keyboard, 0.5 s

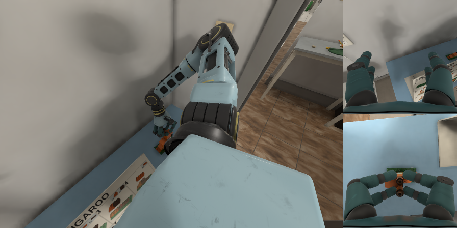R -20 580 353, 26 92 -28, -72 -1 -70, 9, tips 19 -13 109, 19 13 109, -19 13 109, -19 -14 109. L -434 275 -149, -37 58 73, 88 -1 47, 112, tips 19 66 131, 19 -66 131, -19 -66 131, -19 66 131. Base. Head -67 50. Camera 712, 0 76 64, 100 0 0

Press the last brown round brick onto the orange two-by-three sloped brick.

R> d1 f10 middle 0 -1 0 ring 0 1 0
